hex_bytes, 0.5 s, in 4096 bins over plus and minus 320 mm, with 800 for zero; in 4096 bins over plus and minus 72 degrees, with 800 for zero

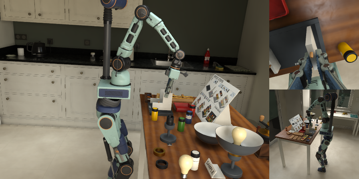R 245 477 1520, -20 98 0, 1 0 -100, 11. Base. Camera 624, 2 29 96, 100 -6 0

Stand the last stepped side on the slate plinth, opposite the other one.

80684382F800800800FFC800800800
